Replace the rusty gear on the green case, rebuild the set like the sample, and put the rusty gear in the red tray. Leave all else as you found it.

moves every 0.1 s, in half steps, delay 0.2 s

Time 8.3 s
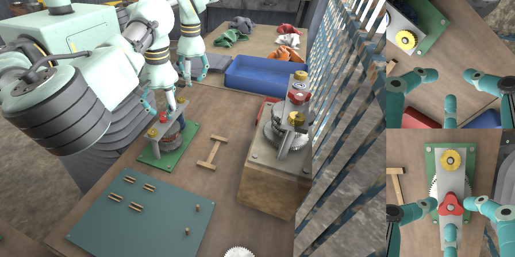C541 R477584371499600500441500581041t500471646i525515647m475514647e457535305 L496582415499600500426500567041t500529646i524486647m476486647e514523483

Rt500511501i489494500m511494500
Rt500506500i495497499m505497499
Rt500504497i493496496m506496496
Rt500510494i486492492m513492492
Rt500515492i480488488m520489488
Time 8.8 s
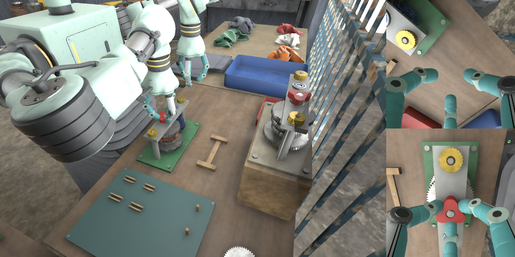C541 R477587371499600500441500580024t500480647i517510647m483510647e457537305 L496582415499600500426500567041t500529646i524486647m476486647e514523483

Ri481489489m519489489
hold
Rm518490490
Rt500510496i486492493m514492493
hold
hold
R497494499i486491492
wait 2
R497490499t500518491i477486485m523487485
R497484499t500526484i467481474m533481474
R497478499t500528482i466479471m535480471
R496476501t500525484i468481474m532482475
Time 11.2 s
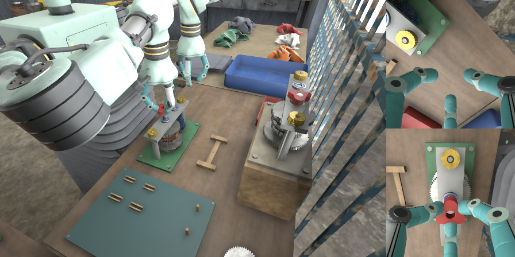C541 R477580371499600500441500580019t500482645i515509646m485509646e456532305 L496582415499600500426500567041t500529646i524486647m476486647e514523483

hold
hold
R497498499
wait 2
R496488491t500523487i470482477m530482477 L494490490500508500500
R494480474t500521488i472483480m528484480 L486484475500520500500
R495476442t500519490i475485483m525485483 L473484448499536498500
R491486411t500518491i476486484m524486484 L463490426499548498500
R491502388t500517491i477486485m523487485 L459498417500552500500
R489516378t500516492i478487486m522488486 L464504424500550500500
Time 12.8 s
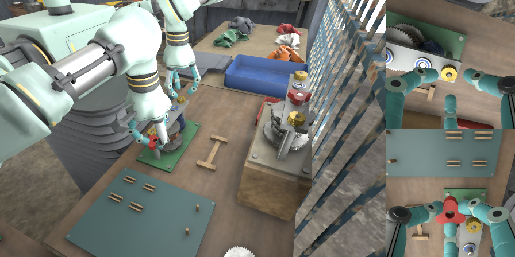C541 R474585334499600501440499580020t500481645i516509646m484509646e428534283 L488582396500600501463499593041t500529646i524486647m476486647e515519460

R492562391 L499498503
R492568398
R491572405
R493570421
R494562440
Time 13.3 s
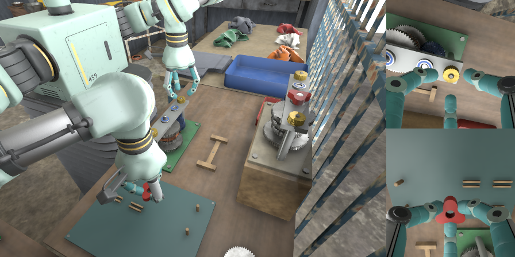C541 R473600310499600501440499580020t500481646i516509646m484509646e412542276 L487582395500600500464500593041t500529646i524486647m476486647e515519460

R496546463
R498532479
R499516492
hold
hold
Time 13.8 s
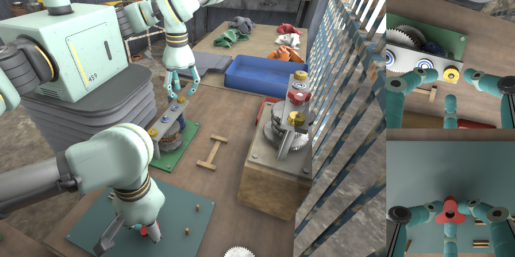C541 R472611300499600500440499580020t500481646i516509646m484509646e407547274 L488582395500600500464500593041t500529646i524486647m476486647e515519460

hold
hold
hold
R500494504 L500498504
R500494506
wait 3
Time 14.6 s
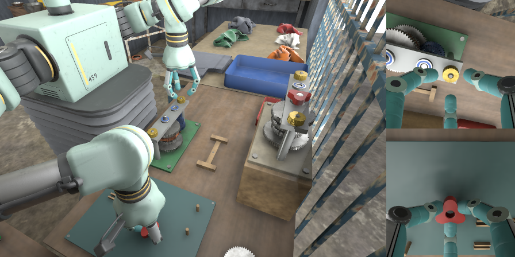C541 R473611301500600500441500580020t500481646i516509646m484509646e408547274 L488582396500600500464500593041t500529646i524486647m476486647e515519460

R499506503500502500500
R499516503 L499498503
R499520503
R499516503i480489488m519489489
R499508503
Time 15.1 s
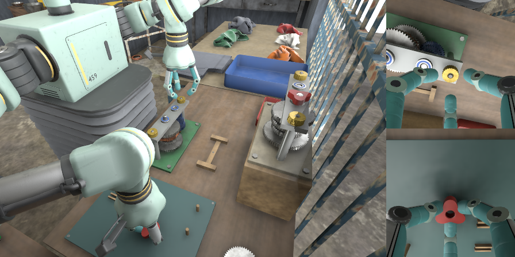C541 R473613301499600500441499581020t500481646i516509646m484509646e408549274 L488582396500600500464500593041t500529646i524486647m476486647e515519460

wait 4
Rt500508496i490494495m510494495
Rt500499500i499500500m501500500
R499496503t500499500i501501500m499501500
R498492501t500498500i502501500m498501500
R497480503t500497500i503502500m497502500
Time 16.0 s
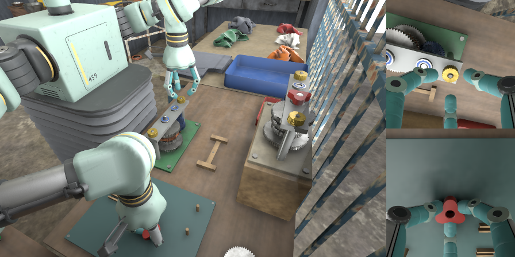C541 R473614301500600500441499581023t500479646i517509646m483509646e408549274 L488582396500600500463500593041t500529646i524486647m476486647e515519460

R498464505500502500500t500493500i507504500m493504500
R498448516500514500500m493504500
R498438529500530500500m495503500
R496426557499550498500
R496418583499564498500i501501500
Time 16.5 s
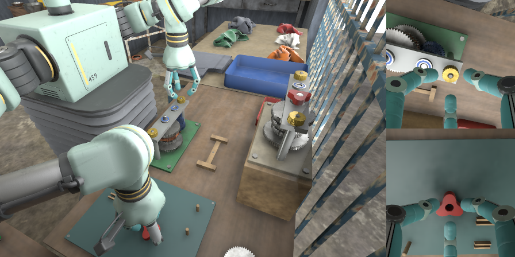C541 R472608302499600501445499584038t500472646i524513646m476513646e408546274 L488582396500600500464500593041t500529646i524486647m476486647e515519460

R495416603500572500500
R494420612501574502500t500499500
R494426618501576502500
R493432621500576500500
R492442623500576500500
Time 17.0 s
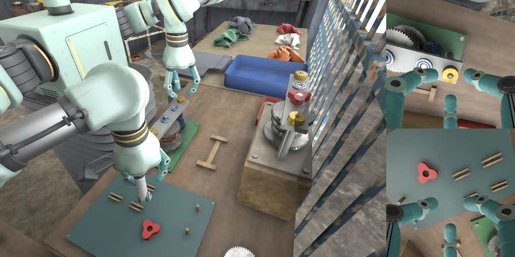C541 R472591321500600500493500600041t500471646i525514646m475514646e419541278 L488582396500600500464500593041t500529646i524486647m476486647e515519460

R491452621500574500500
R492470612501566502500
R494486595503554501500
R496502568503540501500
R497510542502526499500
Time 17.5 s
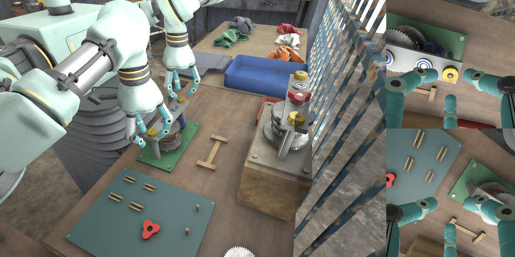C541 R470580348500600499546501589042t500471646i525514646m475514646e441539289 L488582396500600500464500593041t500529646i524486647m476486647e515519460

R497508520500514500500
hold
hold
hold
hold
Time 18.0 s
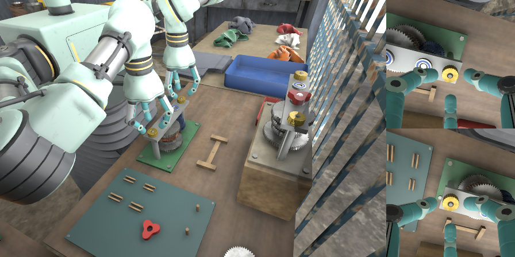C541 R470582355500600500560500580042t500471646i525514646m475514646e445542293 L488582396500600500464500593041t500529646i524486647m476486647e515519460

hold
R498500501
hold
hold
R498498501
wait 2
R498510501500506500500 L498512501500502500500
R498524501500512500500 L498526501
R497532503500516500500 L498536501500504500500
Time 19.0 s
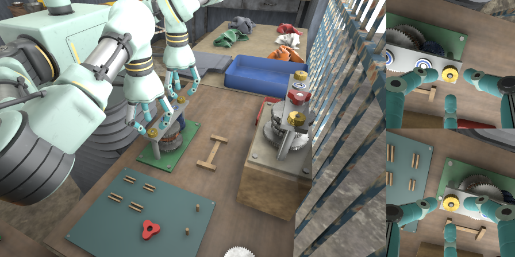C541 R470582355500600500560500580042t500471646i525514646m475514646e445542292 L488582396500600500464500593041t500529646i524486647m476486647e515520460

R497530503500514500500t500503500i497498500m503499500 L498532501t500496500i496502500m504502500
R499518503499510498500t500511500i490494500m510495500 L499520503t500488500i489506500m511506500
R499510503i490494500 L497508503t500488500i490506500m510506500
Rt500503500i498499499m502499499 Lt500497499i495503498m505503498
Rt500502498i494497497m505497497 Lt500494496i490506494m509505494
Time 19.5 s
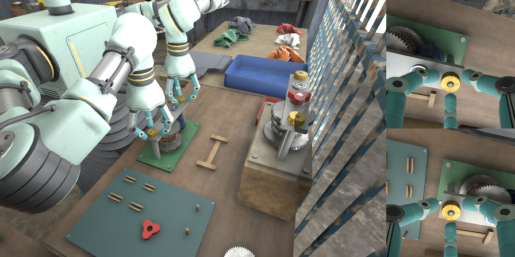C541 R470588355500600500568500574029t500478646i520511647m480512647e445547292 L488588396500600500465500594027t500521647i519489647m481489647e516523459

R498498501t500506497i490494495m509495495 Lt500490494i486509491m514508491
Rt500508497i489493495m511494495 Lt500493497i489507494m511506495
Ri489494495 Lm510505496
Rt500506498
hold
Lm510506495
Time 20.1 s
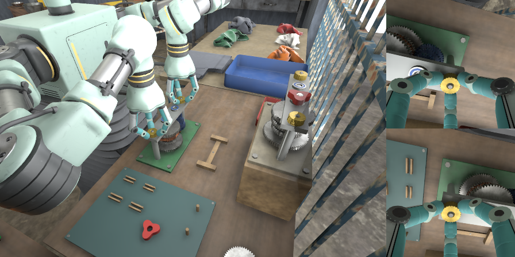C541 R470589355500600500568500574023t500481645i517510646m483510645e445548292 L488589396500600500465500594023t500519646i517490646m483490646e516524459

hold
R498496501500474500500t500510496i484491492m514492493 L498498501500474500500t500489496i484510492m515509492
R498496501500428500500t500511494i482490490m516491491 L498498501500428500500t500486493i480512488m519511488e506522500
R498496501500386500500t500512494i483489490m517491491 L498496501500386500500t500487494i481511490m517510490
R498496501500364500500t500513493i481487488m519490489 L499496503499366498500i482510490
R498496501500360500500t500511495i483489490m517491491 L498496501499360498500t500487494i480510489m517511490
R498496501500360500500t500513493i481487488m519490489 L498496501499360498500t500484492i478512487m519512488
R498496501500360500500t500515492i478486486m522489487 L498496501500360500500t500482491i475513485m522513486e507538497
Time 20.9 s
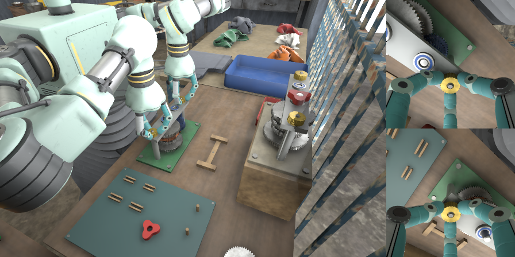C541 R470589355500600500506500600022t500481645i517510646m483509645e444541291 L488589396500600500414500551022t500519646i517491646m484490646e517528459

R498496501500360500500t500517491i476485484m524487485 L498496501500360500500t500481490i475514484m523514485
R498496501500360500500 L498496501500360500500
R496496501499360498500 L498496501499360498500m523513485
R496496501499360498500m525488485 L498496501499360498500
R498496501499360498500 L498496501499360498500e503538492
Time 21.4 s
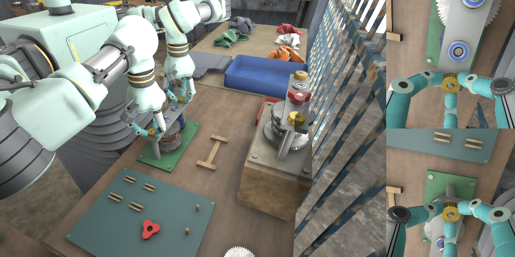C541 R470589355500600500415500552021t500482645i516510645m483509645e442534291 L488589396500600500415500448022t500519646i517491646m484491646e519536458

R498496501498360501500 L501496502500360500500
R498496501500360500500 L501496502500360500500
R498496501500360500500i478485485 L501496502500360500500
R498496501500360500500 L499496503500360500500e501540491
R498496501500360500500 L499496503500360500500
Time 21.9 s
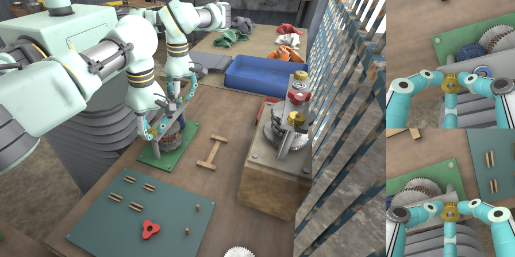C541 R470589355500600500414500448021t500481645i516510645m483509645e440528291 L488589396500600500506500400022t500519646i516491646m484491646e519544456

R498496501500360500500 L499496503500360500500e499546487
R498496501500360500500 L499496503502362499500
R498496501499362498500e495476504 L499496503502364499500
R499494503499364498500t500518491m524489486 L499496503500366500500
R499496503499366498500 L499496503500366500500e499514498
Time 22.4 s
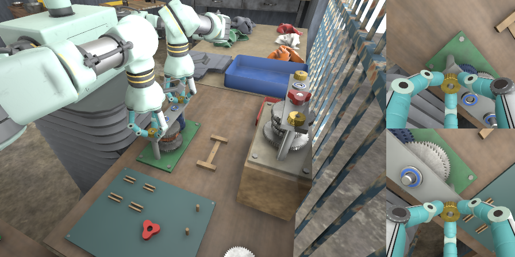C541 R470589355500600500506500400021t500481645i517509645m484509645e439523292 L488589396500600500591500459022t500519645i516491646m484491646e519553453

R499496503498366501500 L499496503500366500500e501504502
R499496503498366501500 L499496503500366500500e501496504
R498496501500366500500t500512495i484490491m516492492 L499496503500368500500t500488494i484510491m516509491e498498501
R496496501500366500500t500503499i496498498m504498498 L499496503500368500500t500497499i496503498m504502498e501498502
R496494501500388500500t500499500i501500500m499500500 L499496503500388500500t500501500i501500500m499500500e500490504
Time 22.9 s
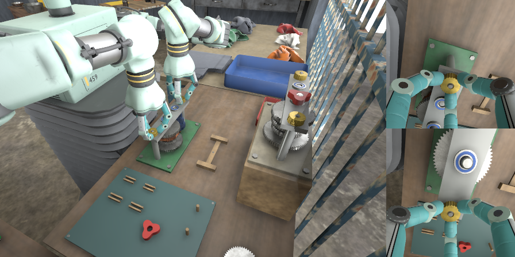C541 R470589355500600500589500455021t500481645i517509645m484509645e438518293 L488589396500600500582500558022t500519645i517491646m484491646e519555453

R497492503500470500500t500498500i501501500m498501500 L499494503500470500500t500502500i501499500m498499500
R498488501500560500500t500496500i502501500m498501500 L499488503500560500500t500503500i502498500m497499500
R498494501500622500500i502501500m498501500 L498492501500622500500t500505500i503497500m496498500
R498496501500640500500t500499500 L498494501500638500500i504497499m496498500
R499496503500642500500i502501500m498501500 L498496501500642500500i503498500
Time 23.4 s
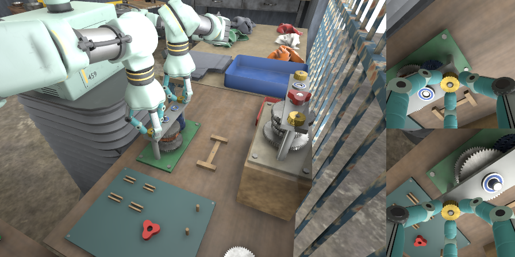C541 R470587355500600500599500483028t500477646i520511646m481510646e438517293 L488588396500600500561500579028t500522646i520489646m481489646e519550454

R499496503500642500500t500498500i502501500m498502500 L499496503500642500500t500502500m498499500
R499496503500642500500i502502500m497502500 L499496503500642500500t500501501
R498498501500642500500t500497501m498502501 L499496503500640500500t500501501
R498498501500642500500m498501501 L496498501500640500500
R498498501500642500500 L496498501500640500500
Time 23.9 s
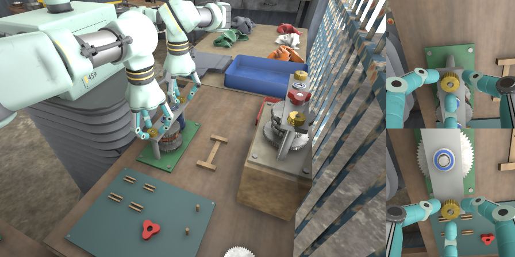C541 R470587355500600500529500404034t500475646i522513646m478513646e439521292 L488587396500600500598500481037t500527646i523486646m477487646e519539457

R499498503500640500500 L498498501500642500500
R499498503500640500500 L499496503500642500500e495472508
R499498503500642500500 L499498503500642500500
R496498501500642500500e503518501 L499498503500640500500
R498496501498642501500 L498496501498640501500
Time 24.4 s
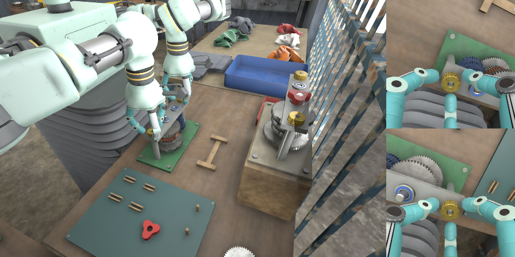C541 R470587355500600501428500430037t500473646i523513646m477513647e440527291 L488587396500600500528500404037t500527647i523486646m477487646e518531458

R498496501498642501500 L498496501498642501500
R499498503500642500500 L496498501500642500500
R499498503500640500500 L499498503500642500500
R499498503500640500500 L498498501500642500500
R496498501500642500500 L498498501500642500500
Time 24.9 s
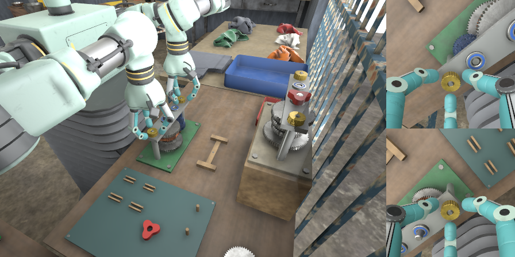C541 R470587355500600500403500522037t500473646i523513646m477513647e441530291 L488587396500600500435500424037t500527647i523486646m477487646e517526459

R497498503500642500500 L498496501500642500500
R499498503500642500500 L499498503500640500500
R499498503500642500500 L499498503500640500500
R498498501500642500500 L499498503500642500500
R498502501500640500500 L498502501500642500500
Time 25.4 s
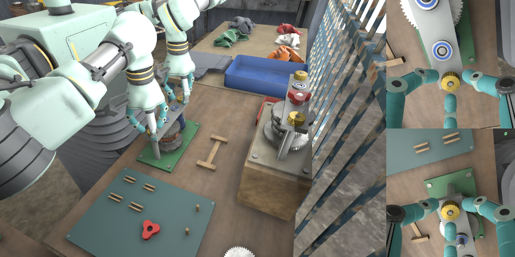C541 R470587355500600500486500599037t500473646i523513646m477513647e443538291 L488587396500600500406500534037t500527647i523486646m477487646e515519460

R498506501500630500500t500505500i496498500m504498500 L498504501500630500500t500495500i496502500m503502500
R499506503500588500500t500509500i493496500m507496500 L498506501500588500500t500491500i493504500m507504500
R499504503500542500500t500506498i493496497m508495497 Lt500494498i493505498m507504498
Rt500503500i498499500m503498500 Lt500497500i498502500m502501500
Rt500502499i498499499m502499499
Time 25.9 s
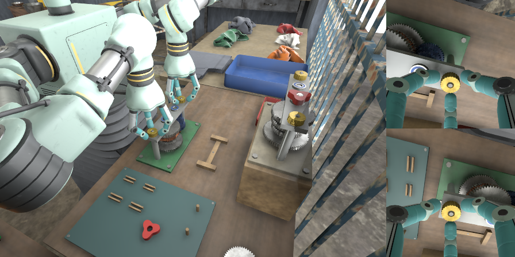C541 R470588355500600500571500571026t500479647i519511646m481511647e445545292 L488588396500600500470500595027t500521647i519489646m481489646e514517460

Rt500511496i488493495m512493494 L499498503500500500500t500491497i490506495m510506496
Rt500518491i478487487m522488487 Lt500483492i479512488m520511489
Rt500521489i475486484m525486484 Lt500479488i474515483m525514483
R498498501500490500500t500519491i477487486m523487486 L498498501500488500500t500483491i479512487m519511488
R498496501500446500500t500517492i479488488m521488488 L498498501500446500500t500489495i485509492m514508493
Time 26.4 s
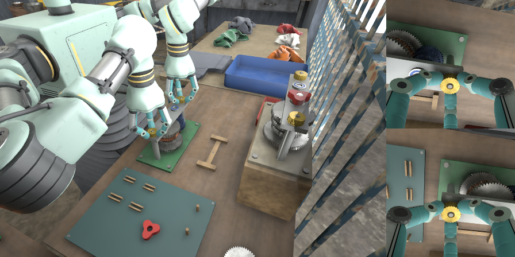C541 R470589355500600500572500570021t500482646i517510645m484509645e445545292 L488589396500600500472500596022t500518646i517490646m484491645e514517460

R498496501500400500500t500515493i481488489m519489489 L498498501500402500500i486508493m512507494
R498496501500368500500i482489490 L498498501499370498500t500490495i487508493e509524501
R498496501500360500500t500514493i483489490m518490490 L498498501499360498500t500490496i487507494m511507495
R499498503500358500500i483489491 L498498501500358500500t500489495i485508493m513507494
R497496503499358498500t500513494i484489491m518491491 L498498501500360500500t500487494i484508492m514508492
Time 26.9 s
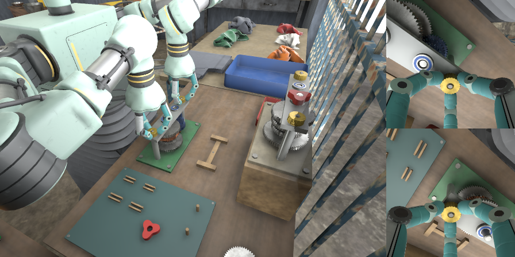C541 R470589355500600500509500600022t500482646i517510645m483509646e443540291 L488589396500600500416500555022t500519646i517490646m484491645e515520459

R496496501499358498500m517491491 L498498501500360500500t500486493i482509490m516509491
R496498501500358500500 L499498503500360500500i483509491
R498498501498358501500 L499498503500358500500t500486494
R498498501498358501500t500513494i485490492m517492491 L501498502500358500500m515508492
R498498501500356500500 L501498502499358498500e508532499
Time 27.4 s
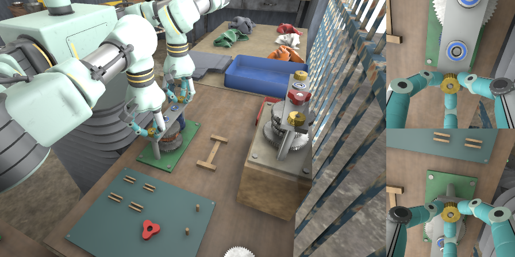C541 R470589355500600500415500553022t500481646i516510645m483509646e441533291 L488589396500600500413500451022t500519646i517490646m484491645e517525459

R498496501500356500500 L501498502499358498500
R498496501500358500500 L499498503500358500500
R498498501500358500500 L499498503500358500500
R498498501500358500500 L501498502500360500500
R498498501500358500500 L499498503500360500500
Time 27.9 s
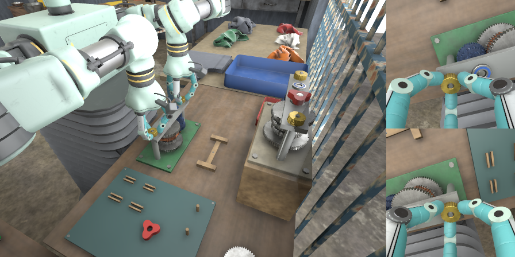C541 R470588355500600500415500448022t500481646i516510646m483509646e440527292 L488589396500600500504500400022t500519646i516490646m483491646e518532459

R498498501499358498500 L499498503500360500500e506542493
R498498501499358498500 L499498503500358500500i485509492
R498496501499356498500 L499498503502358499500
R498498501498358501500 L499498503500358500500
R498498501498358501500 L499498503500360500500
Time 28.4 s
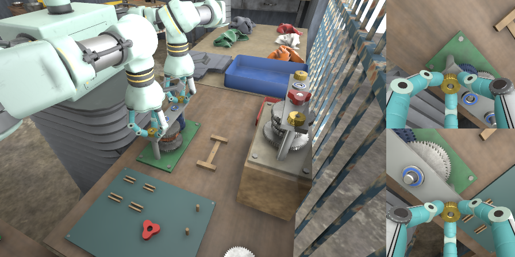C541 R470588355500600500509500400022t500481646i517510646m483509646e439522292 L488588396500600500591500458022t500519646i516490646m483491646e519540457

R498498501500358500500 L499498503500360500500
R498496501500358500500 L499498503500360500500
R498496501500356500500t500509496i489492495m512495495 L498498501500358500500t500491496i489507494m512506494
R498498501500356500500t500503499i497498499m503498499 L498498501500360500500t500497499i496502499m503502499
R498496501500380500500t500499500i500501500m499500500 L498496501500382500500t500501500i500499500m499500500
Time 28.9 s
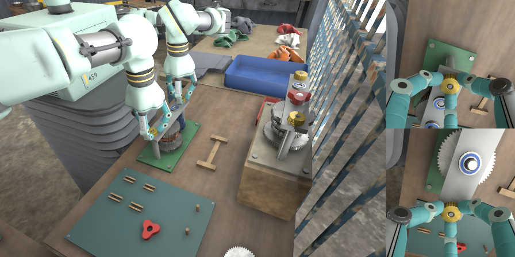C541 R470588355500600500593500463022t500481646i517510646m484509646e438517293 L488588396500600500579500561022t500518646i517489646m483490646e519548455

R498494501500466500500t500498500i502501500m498501500 L498492501500466500500t500502500i501499500m498499500
R498490501500558500500t500497500i503501500m498502500 L498490501500558500500t500503500i502498500m497499500
R499492503500620500500t500495500i504501500m497502500 L498490501500620500500t500505500i503498500m496498500
R499494503500638500500t500495500i504502500m496502500 L497494503500640500500t500505500i504498500m496498500
R499496503500642500500m497502500 L497498503500642500500t500504500i503499500
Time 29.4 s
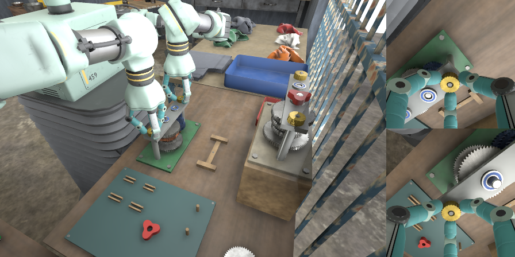C541 R470587355500600500599500485028t500478646i520512646m481511646e438516294 L488587396500600500564500577029t500522646i519488646m481489646e519549454

R498498501500642500500t500498500m498502500 L499498503500642500500
R498498501500642500500 L498498501500640500500i501500500m499499501
R498498501500640500500m499501500 L498496501500640500500
R499498503500642500500 L498496501500642500500
R499498503500642500500e504514500 L499496503500642500500
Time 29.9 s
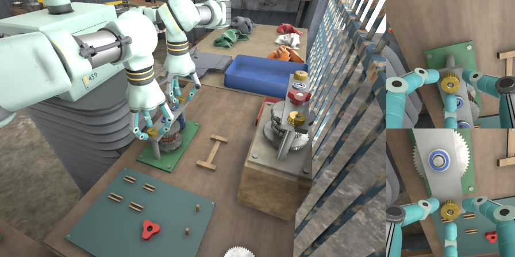C541 R470587355500600500522500402037t500473646i523514646m477513646e439521292 L488587396500600500595500468037t500527647i523486647m477486647e519537457

R499498503500642500500 L499498503500642500500
R497496503500640500500 L499498503500640500500
R498496501500642500500 L498498501500642500500
R498498501500642500500 L498498501500642500500
R498500501500642500500 L498498501500642500500
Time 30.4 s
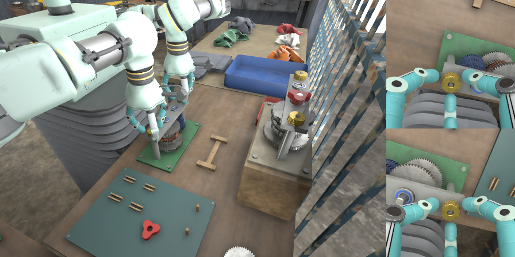C541 R470587355500600500423500436038t500473646i523514646m477514646e439525292 L488587396500600500514500401037t500527647i523486647m477486647e518529459

R499498503500640500500 L499498503500640500500
R499498503500642500500 L499496503500640500500
R499498503500642500500 L499496503500642500500e495482504
R499498503500642500500 L497498503500642500500
R496498501500640500500 L498498501500642500500
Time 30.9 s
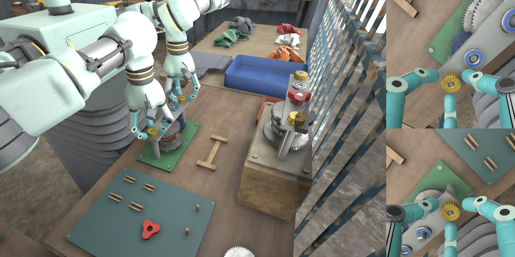C541 R470587355500600500408500540038t500473646i523514646m477514646e441531291 L488587396500600500418500442037t500527647i523486647m477486647e516523459

R498498501500642500500 L498498501500640500500
R496498501500642500500 L498498501500642500500
R499496503500642500500 L499498503500642500500
R499498503500640500500 L499498503500642500500
R499502503500642500500 L498500501500642500500
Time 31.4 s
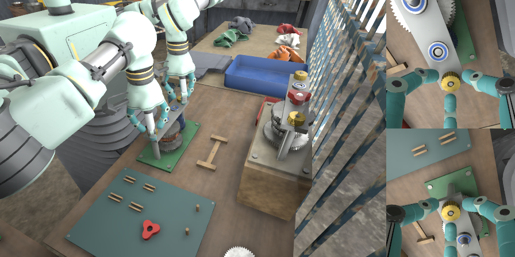C541 R470587355501600500494500600038t500473646i523514646m477514646e443537291 L488587396500600500412500547037t500527647i523486647m477486647e515518460

R498504501500630500500t500505500i496498500m504498500 L498504501500630500500t500495500i496503500m505503500
R498504501500588500500t500509500i493496500m507496500 L498504501500588500500t500494500i495503500
R498504501500542500500t500504499i495497498m505497498 L499504503t500495499i494504498m506504498
Rt500502500i498498500m502498500 L496500501500510500500t500497500i497502500m504502500
Ri500500501m503498500 Lt500496500i500500501m504503500
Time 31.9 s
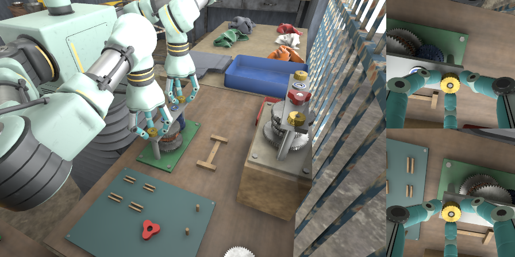C541 R470588355500600500570500572026t500480646i519511646m482511646e444544292 L488588396500600500474500597027t500521646i519489646m482489647e514516460

Rt500504499i495497498m505497498 Lt500499500i498501500m501501500
Rt500509497i489494495m510494495 Lt500495497i492505495m508505495
Rt500509496i488493494m511494494 Lt500490495i485509492m514508492
Lt500492496i488507494m512507494
Li489506495
R497496503
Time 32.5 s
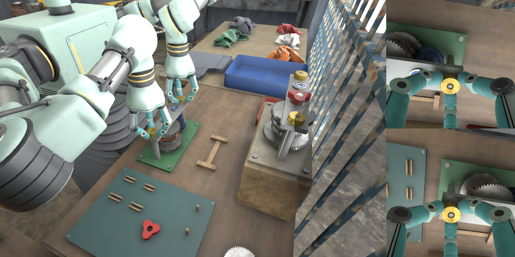C541 R470589355500600500570500572023t500481646i517510646m483510645e444544292 L488589396500600500475500597023t500519646i517490646m483491646e514516460

Lt500492497m512506494
hold
Li488507494
Lt500491496m513507493
hold
Rm511494495 Li487507494m514507493
R497496503500468500500t500510495i487493493m513493493 L496496501500470500500t500490496i487507493
R497496503500422500500t500511495i485492492m515492492 L496496501500422500500
R498494501500380500500t500512495i485491492m516492492 L496496501500382500500i486507493
R498494501500362500500 L496496501500362500500t500489495i485508492m516509491
R496494501500358500500t500512494 L498496501500358500500i484509492
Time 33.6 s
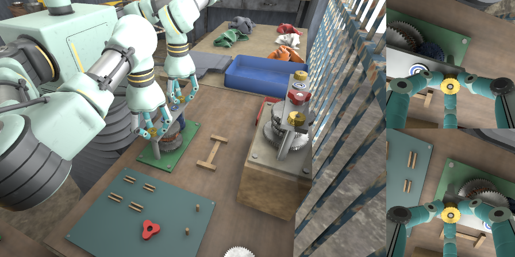C541 R470589355500600500538500593022t500481646i516510646m483509645e444541291 L488589396500600500441500581023t500519646i517490646m484490646e514517459

R497496503500358500500i486490492 L498496501500358500500
R497496503500358500500 L498496501500358500500e508528499
R497494503500358500500 L498496501499358498500
R496494501500358500500 L498496501499358498500
R496496501500358500500 L498496501499358498500
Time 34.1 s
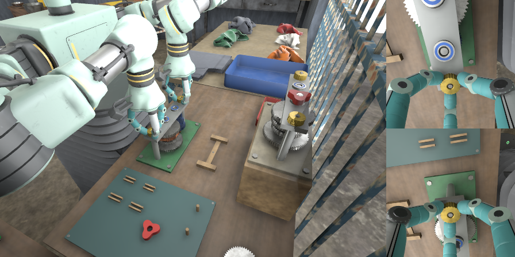C541 R470588355500600500435500576022t500481646i517510646m483508645e442534291 L488589396500600500401500484022t500519646i517491646m484490646e516522459

R496496501500358500500 L498496501500358500500
R496494501500358500500 L498496501500358500500
R498494501500358500500 L498496501500358500500
R498496501500358500500 L499496503500358500500e507534497
R498496501500358500500 L499496503500358500500
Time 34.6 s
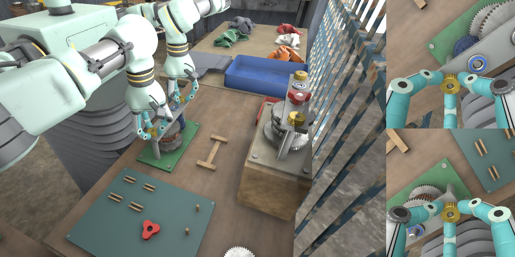C541 R470588355500600500403500476022t500481646i517509646m483508645e440528291 L488588396500600500470500405022t500519646i517491646m484490646e517527459

R496496501499358498500 L499496503500358500500i484507491
R496494501499358498500m516494492 L499496503500360500500
R496494501499358498500 L499496503500360500500
R498494501498358501500 L499496503500358500500
R498496501498358501500 L498496501500358500500e503538490
